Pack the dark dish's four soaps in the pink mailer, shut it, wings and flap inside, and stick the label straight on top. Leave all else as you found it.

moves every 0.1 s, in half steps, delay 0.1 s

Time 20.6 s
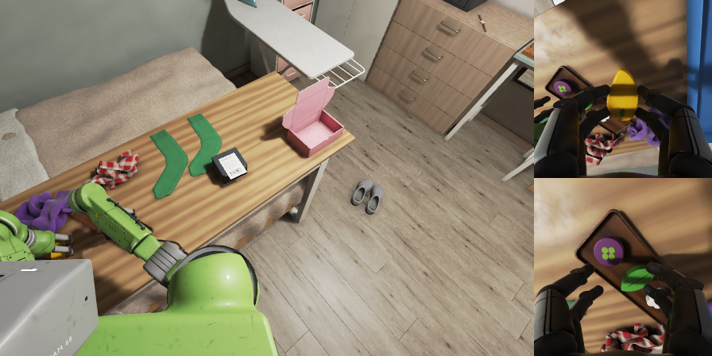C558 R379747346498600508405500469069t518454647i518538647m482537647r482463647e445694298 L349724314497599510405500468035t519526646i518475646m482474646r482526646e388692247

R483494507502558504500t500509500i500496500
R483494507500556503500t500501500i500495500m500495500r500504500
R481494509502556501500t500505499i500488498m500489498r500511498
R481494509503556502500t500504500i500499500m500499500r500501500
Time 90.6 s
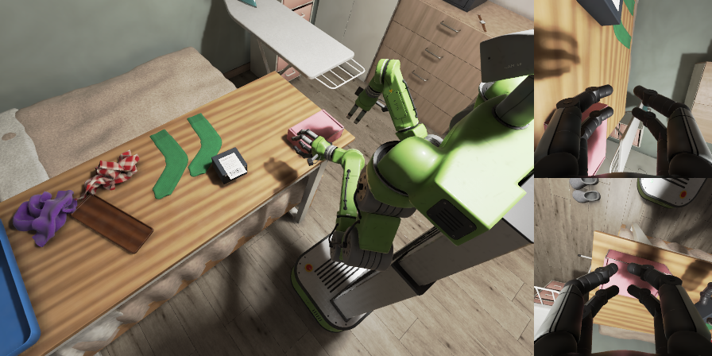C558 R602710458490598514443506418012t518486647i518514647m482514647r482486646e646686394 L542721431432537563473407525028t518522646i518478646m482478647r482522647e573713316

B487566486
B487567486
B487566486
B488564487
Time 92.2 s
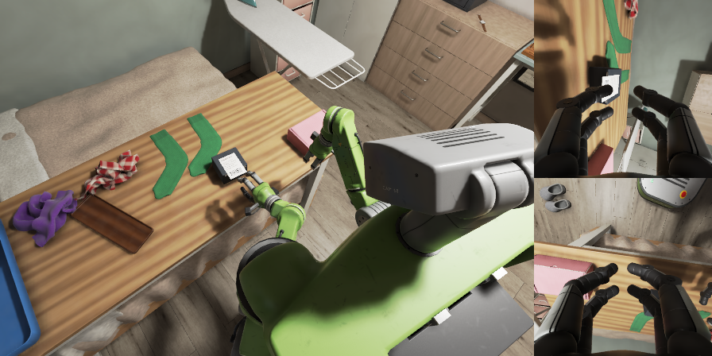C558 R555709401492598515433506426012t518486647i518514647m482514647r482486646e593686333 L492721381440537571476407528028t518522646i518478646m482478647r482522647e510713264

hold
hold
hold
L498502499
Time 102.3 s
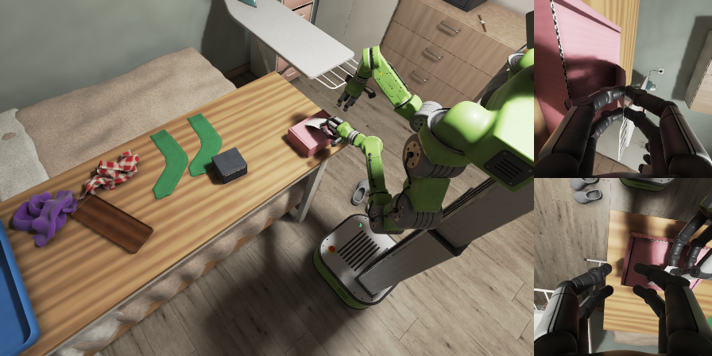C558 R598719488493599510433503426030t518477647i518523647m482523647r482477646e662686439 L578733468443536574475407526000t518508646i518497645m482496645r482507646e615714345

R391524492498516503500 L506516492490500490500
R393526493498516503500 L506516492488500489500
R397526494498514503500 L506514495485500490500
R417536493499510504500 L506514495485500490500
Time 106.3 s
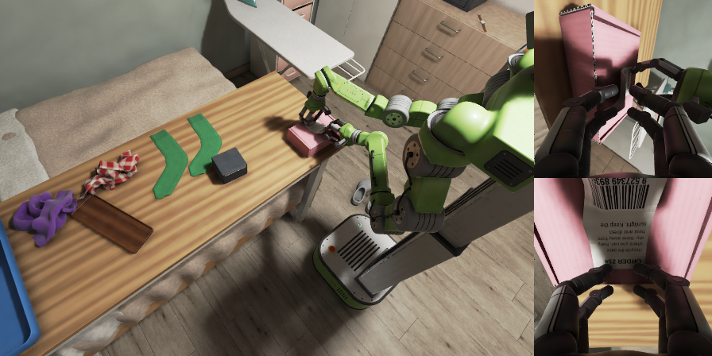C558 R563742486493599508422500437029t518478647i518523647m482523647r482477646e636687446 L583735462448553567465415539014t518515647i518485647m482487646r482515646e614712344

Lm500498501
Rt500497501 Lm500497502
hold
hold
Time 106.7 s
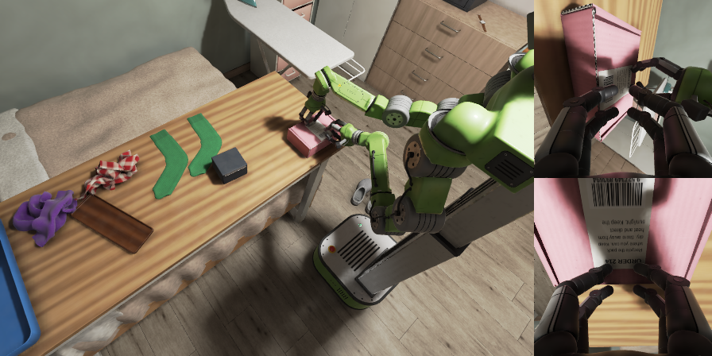C558 R563742486493599508422499437029t518478647i518523647m482523647r482477646e636687446 L583735462448553567464415539014t518515647i518485647m482486646r482515646e614712343

hold
L499500502
Rt501496500
L502500501
hold
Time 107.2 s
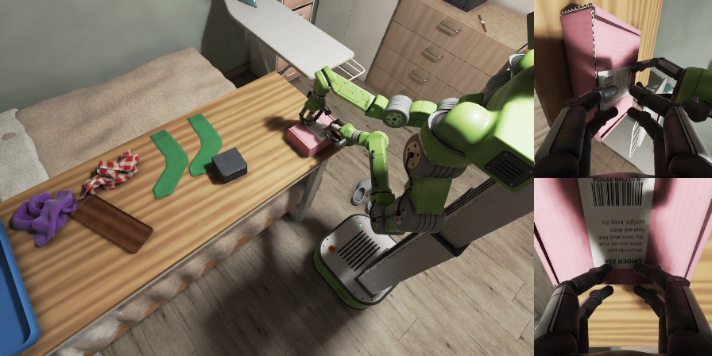C558 R563742486493599508422499437029t518478647i518523647m482523647r482477646e635687446 L583735462448553567464415539014t518515647i518485647m482485647r482515646e614712343

Rt500498501
L502498497t500505500i500494500m500494500r500506500
L507496490t500511500i500489500m500489500r500511500
Rt499499501 L514494483t500515500i500484500m500484500r500516500
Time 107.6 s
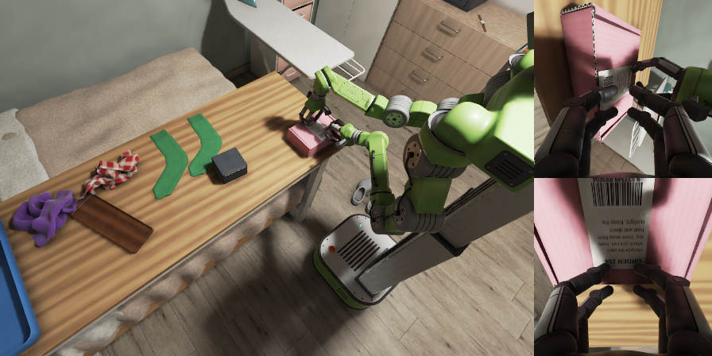C558 R563742486493599508422499437031t519476647i518523647m482523647r482477646e636687446 L583735462448553567464415539016t518517647i518484647m482484647r482516646e614712343

L520492475t500517499i500482500m500482500r500518500
R504506498 L516492463498500499500i500486500m500486500r500514500
R504496498 L505496447496500499500t500507500
R506488495498500496500 L495498433493500500500
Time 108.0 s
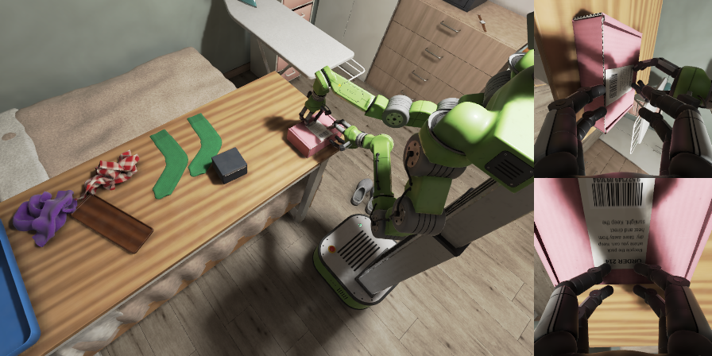C558 R563742486493599508422500438031t518476647i518523647m482523647r482477646e636687446 L587733456449554567464416540054t518536646i518465647m482465647r482534646e613711338

R510482490491500491500t500501500 L487500420491500499500
R524486473490500490500i500498499 L485500424493500500500
R546500452t500502499i500496498 L488500440496500499500
R546514452t500501499 L495500462496500499500
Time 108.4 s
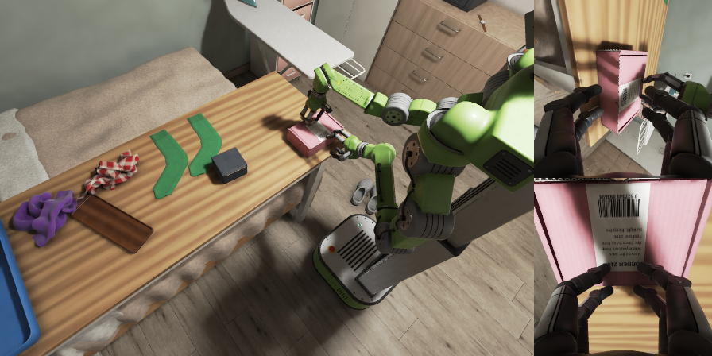C558 R565740483498600503422500437035t518476647i518527648m482523647r482477646e635685446 L584733440449558564464418545060t518538647i518462647m482462647r482538646e613706323

R526524474i500497499 L500500483
R507526493
R502516501i500499500
R505502503
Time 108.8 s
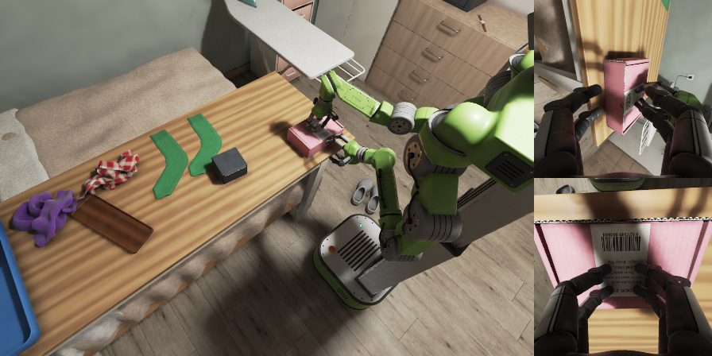C558 R571743476498600503422500438030t518477646i518523646m482522646r482477646e641691442 L583733435450559563463419546060t518538647i518462647m482462647r482538646e614704319

R508484506m500502501
R515478513
R526486518
R527506517m500500499
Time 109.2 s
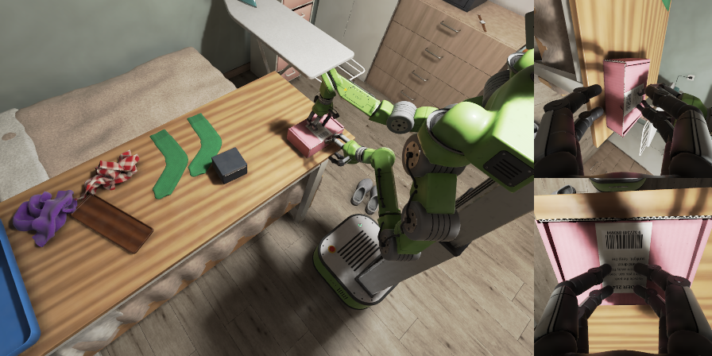C558 R572741478499600502422500437030t518477646i518523646m482523647r482477646e642690442 L583734436450559563463419546060t518538647i518462647m482462647r482538646e614704319

R516522509
R506524502
R502514501
R504502498m500500501
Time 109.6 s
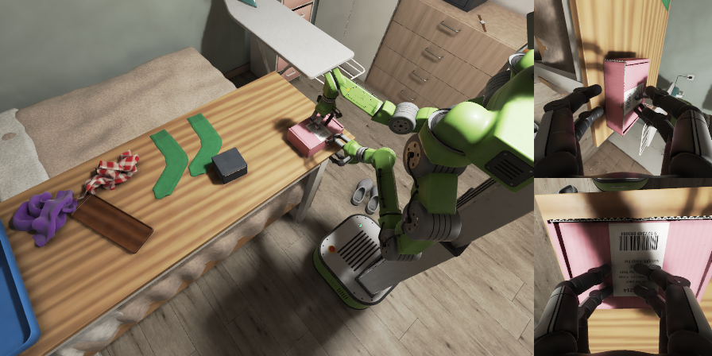C558 R576743480498600502422500438030t518477646i518522646m482523646r482477646e644692443 L583733435450559563463419546060t518538647i518462647m482462647r482538646e614704319

R509484491i500501501
R520478478
R535488461
R536508459
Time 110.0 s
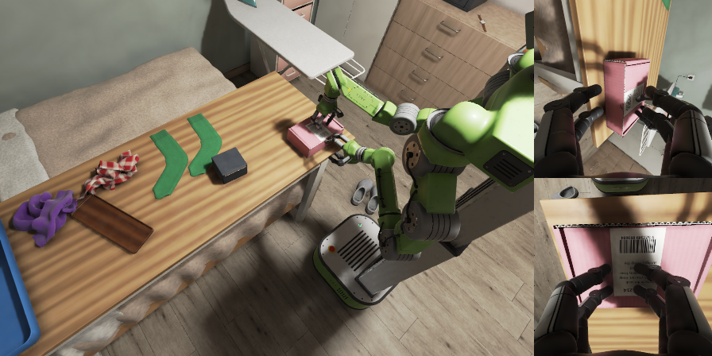C558 R577741479499600502422500438030t518477646i518523647m482523647r482477646e646693441 L583734436450559563463419546060t518538647i518462647m482462647r482538646e614704319

R519522477
R505524493
R499516502
R500502500
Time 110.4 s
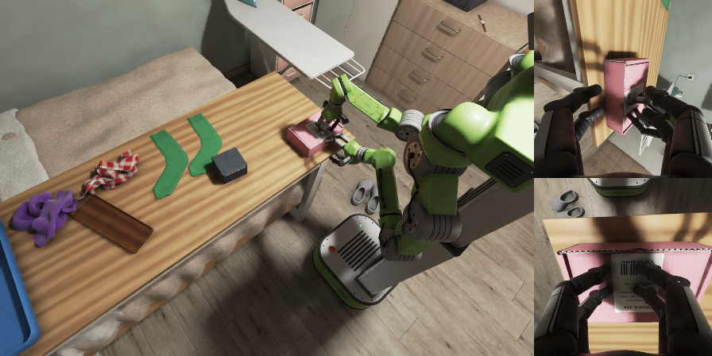C558 R582743472498600502422500437030t518477646i518522646m482522646r482477646e650697438 L583733435450559563463419546060t518538647i518462647m482462647r482538646e614704319

R498484499m500502501
R490476490m500502501
R477486481m500501500
R479508478
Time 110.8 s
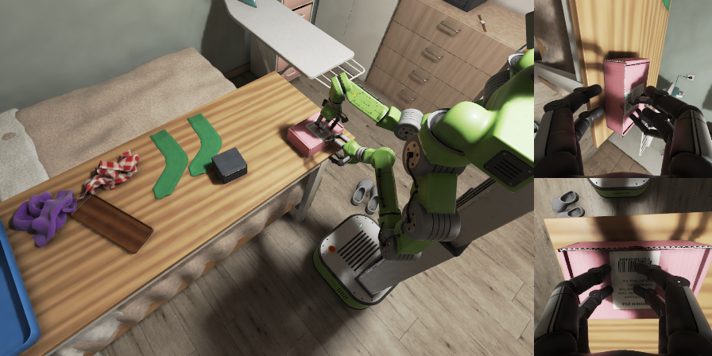C558 R580741472499600502422500437030t518477646i518523647m482523647r482477646e649695438 L583734436450559563463419546060t518538647i518462647m482462647r482538646e614704319

R489522488
R500522497
R503510502
hold
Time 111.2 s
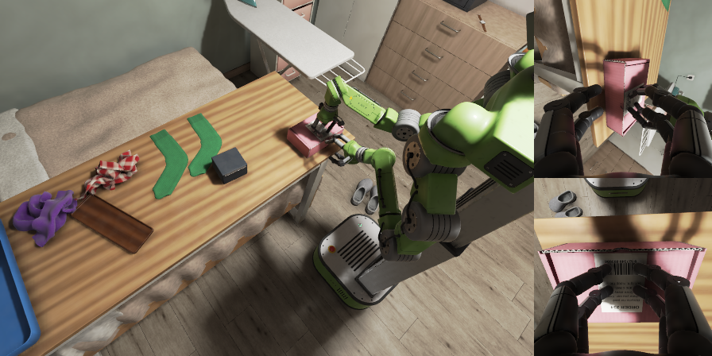C558 R577743469499600502422500437029t518477646i518522646m482522646r482477646e647696437 L583733435450559563463419546060t518538647i518462647m482462647r482538646e614704319

hold
R504480501t500496501i500504501m500505501r500496501
R508450503t500489501i500511501m500512501r500489501
R519428511t500486500i500515500m500515500r500485500
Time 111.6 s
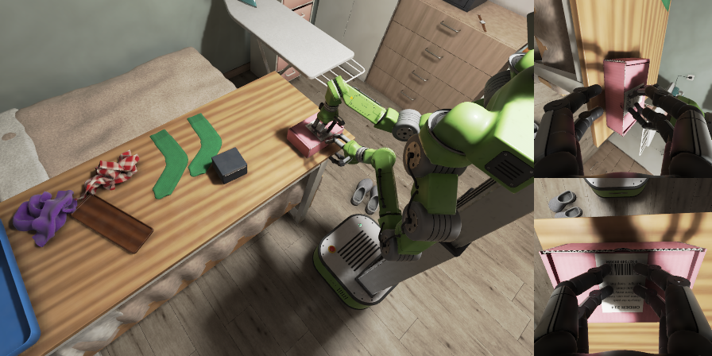C558 R577742469499600502422500437032t518476647i518524647m482524646r482476646e647695437 L583734435450559563463419546060t518538647i518462647m482462647r482538646e614704319

R542428520502500501500
R569444534503500502500m500506500r500494500
R589464547503500502500i500502500m500502500r500498500
R597474553503500502500e563486500 Le500502500
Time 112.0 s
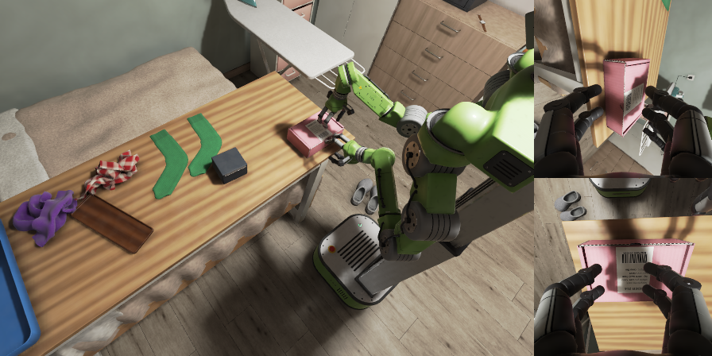C558 R585728473497600504422500438059t518463647i518538647m482538647r482463647e652691438 L583734435450559563463419546060t518538647i518462647m482462647r482538646e614704319

R596476555503500502500e563482497 Le500504500
R594476554504500501500e556486497 Le499504502
R592478550504500501500
R577480539
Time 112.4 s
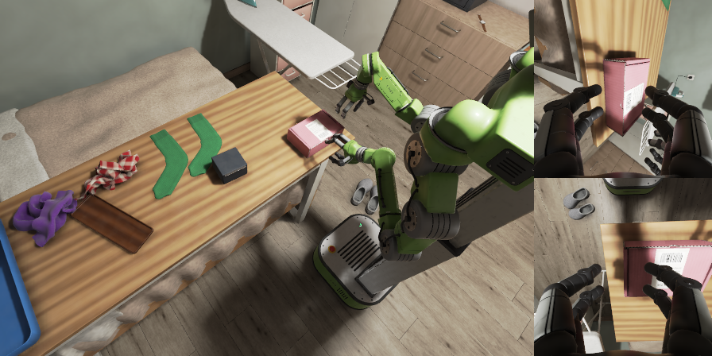C558 R605723485494600506422499437060t518462647i518538647m482538647r482462647e666689437 L583734435450559563463419546060t518538647i518462647m482462647r482538646e614704319

R560484530503500500500
R533490518
hold
hold
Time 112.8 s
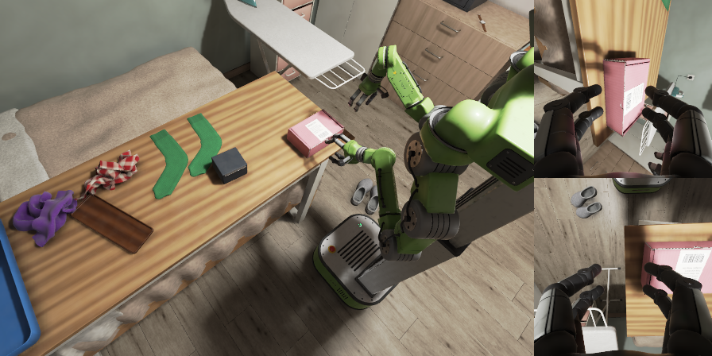C558 R618720492493599508422500437060t518462647i518538647m482538647r482462647e672688437 L583733435450559563463419546060t518538647i518462647m482462647r482538646e614705319

R501500498
hold
hold
hold
